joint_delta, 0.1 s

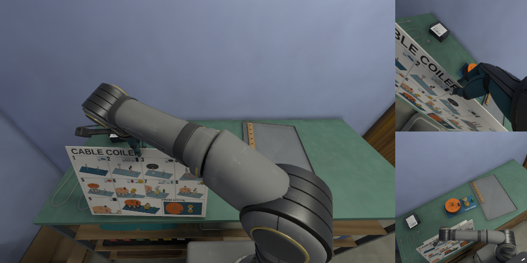R joints -41 7 16 82 -25 78 63, 342 321 305, -19 1 -98, 98 -5 -19, 0, tips 13 32 105, 18 42 105, 5 43 105. Torso joints 515. Base. Camera 23 158 674, 74 -1 -67, -2 -100 0

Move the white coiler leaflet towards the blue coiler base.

R545437474566547460400501t504528486i497481490m499490495 B500500500
